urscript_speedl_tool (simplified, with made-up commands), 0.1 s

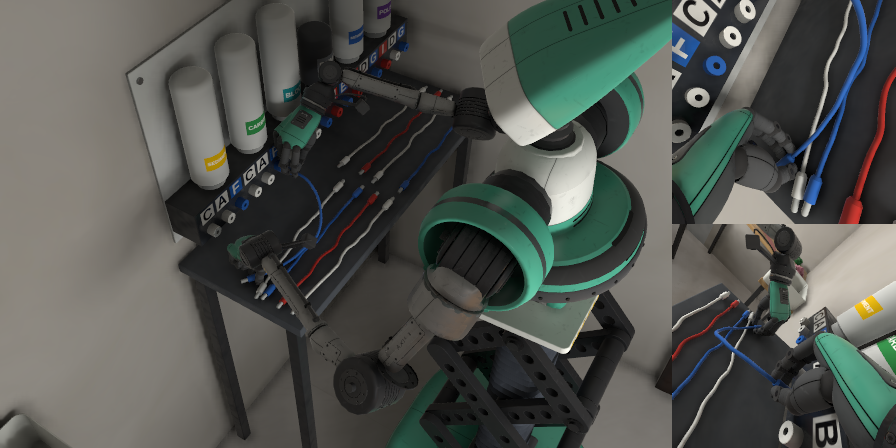R -128 1106 1205, -23 97 -10, -51 -21 -84, 6, tips 15 35 125, 24 55 126, 6 57 126, -10 43 56, -22 42 51. L -209 1225 1005, -9 100 -2, 32 1 -95, 11, tips 15 -34 125, 24 -59 125, 6 -60 125, -10 -40 66, -22 -39 60. Base. Camera 1241, -2 73 68, 100 3 0

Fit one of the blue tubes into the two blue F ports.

right: speedl(in_tool([0.000, 0.000, 0.000, 0.00, 0.00, 0.00]), a=5)
right: rq_move(255)
right: set_thumb([0.000, 0.000, 0.000])
right: set_index([0.000, 0.000, 0.000])
right: set_middle([0.000, 0.000, 0.000])
right: set_ring([0.000, 0.000, 0.000])
right: set_little([0.000, 0.000, 0.000])
left: speedl(in_tool([0.000, 0.000, 0.000, 0.00, 0.00, 0.00]), a=5)
left: rq_move(224)
left: set_thumb([0.000, 0.000, 0.000])
left: set_index([0.001, 0.009, 0.001])
left: set_middle([0.000, 0.000, 0.000])
left: set_ring([0.000, 0.000, 0.000])
left: set_little([0.000, 0.000, 0.000])
set_base([0.000, 0.000, 0.00])
